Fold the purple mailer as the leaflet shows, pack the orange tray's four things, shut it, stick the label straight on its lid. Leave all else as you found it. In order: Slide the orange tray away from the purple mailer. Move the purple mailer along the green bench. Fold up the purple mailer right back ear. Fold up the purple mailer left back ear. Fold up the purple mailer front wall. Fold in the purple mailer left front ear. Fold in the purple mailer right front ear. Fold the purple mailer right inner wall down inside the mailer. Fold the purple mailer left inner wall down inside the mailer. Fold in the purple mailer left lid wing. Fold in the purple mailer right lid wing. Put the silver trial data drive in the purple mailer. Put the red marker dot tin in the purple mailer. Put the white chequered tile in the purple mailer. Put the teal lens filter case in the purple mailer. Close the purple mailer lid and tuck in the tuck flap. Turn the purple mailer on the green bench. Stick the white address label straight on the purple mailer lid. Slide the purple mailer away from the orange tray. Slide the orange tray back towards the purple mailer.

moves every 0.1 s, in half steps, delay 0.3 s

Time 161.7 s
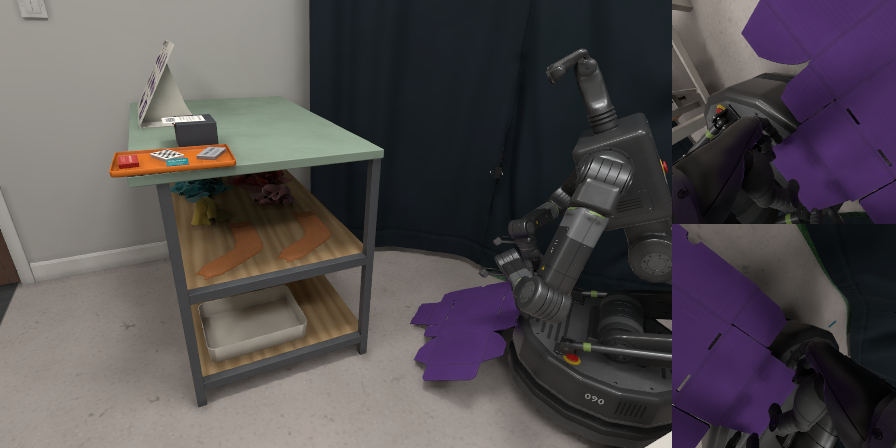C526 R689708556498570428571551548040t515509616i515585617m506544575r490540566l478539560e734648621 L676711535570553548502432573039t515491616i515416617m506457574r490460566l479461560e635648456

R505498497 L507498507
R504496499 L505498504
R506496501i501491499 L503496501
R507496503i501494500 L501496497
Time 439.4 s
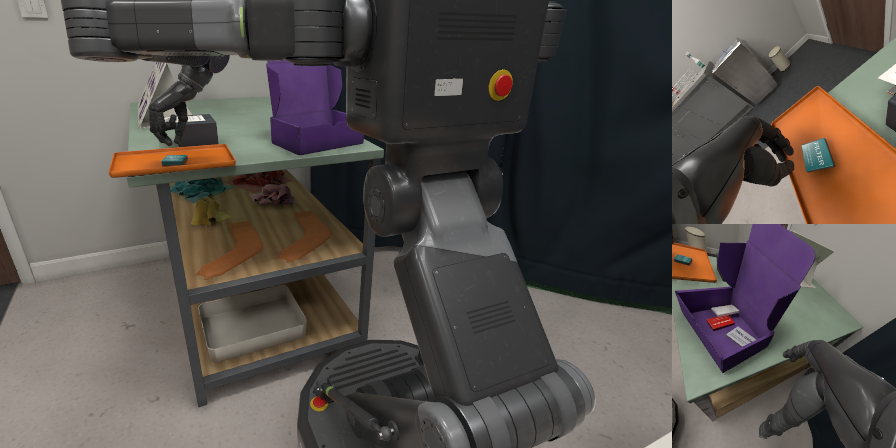C526 R542542585491598481411500545096t515488623i524604625m506607625r490540566l479539559e631498538 L404562493500600500594500535003t515461624i524442625m507444625r490460566l479461560e410501426

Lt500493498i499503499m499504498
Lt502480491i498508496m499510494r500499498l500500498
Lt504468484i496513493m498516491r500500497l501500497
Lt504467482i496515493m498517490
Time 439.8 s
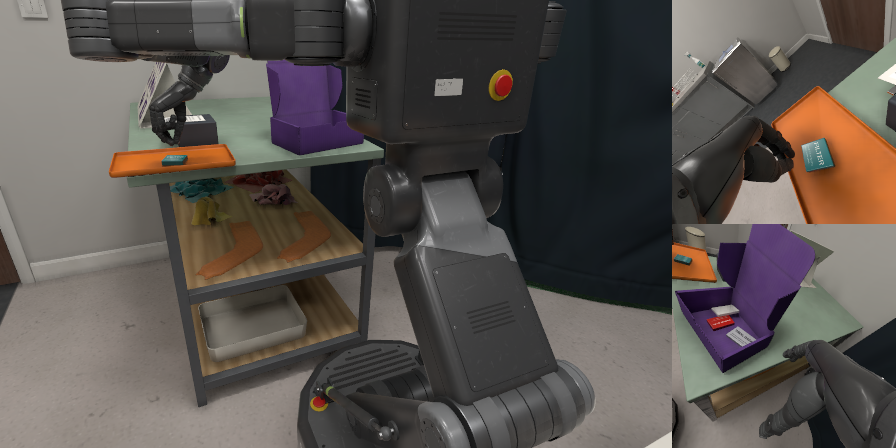C526 R542542585491598481411500545096t515488623i524604625m506607625r490540566l479539559e631498538 L404562493500600500594500535000t515458625i524447626m507448626r490460566l479461560e410501426

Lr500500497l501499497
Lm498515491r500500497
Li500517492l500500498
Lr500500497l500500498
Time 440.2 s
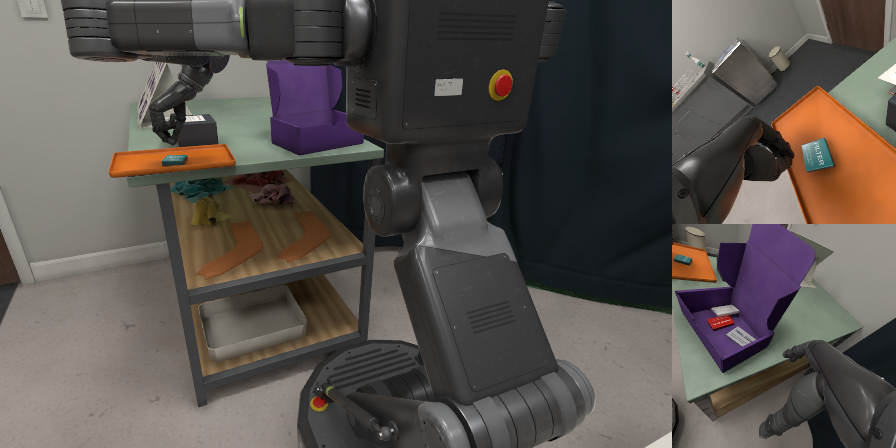C526 R542542585491598481411500545096t515488623i524604625m506607625r490540566l479539559e631498538 L404562493500600500594500535000t515454623i522447625m506451624r490460563l479461557e410501426

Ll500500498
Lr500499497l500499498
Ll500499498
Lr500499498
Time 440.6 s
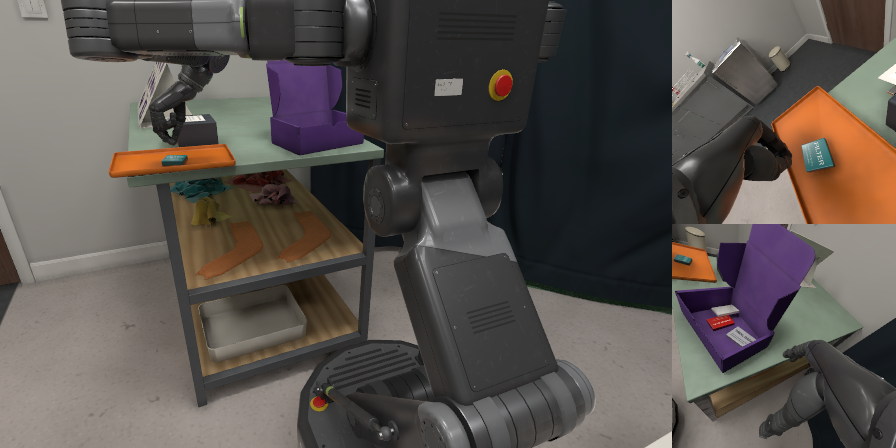C526 R542542585491598481411500545096t515488623i524604625m506607625r490540566l479539559e631498538 L404562493500600500594500535000t515454623i518446625m506451624r490460560l479461555e410501426

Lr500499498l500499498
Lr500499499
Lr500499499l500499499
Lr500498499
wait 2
